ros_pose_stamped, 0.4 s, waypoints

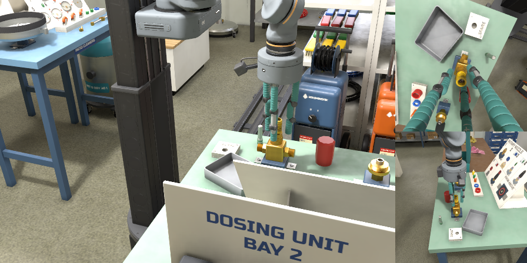R 489 -394 102, 0 0 -100, -86 52 0, 42. Camera 694 -1343 654, -35 80 -50, 93 37 -5
pose: {position: {x: 0.4892, y: -0.3936, z: 0.1017}, orientation: {x: 0.491, y: -0.871, z: 0.001, w: 0.000}}
gripper: {position: 0.0420}

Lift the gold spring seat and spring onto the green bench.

pose: {position: {x: 0.4891, y: -0.3937, z: 0.1015}, orientation: {x: 0.491, y: -0.871, z: 0.004, w: -0.002}}
gripper: {position: 0.0230}
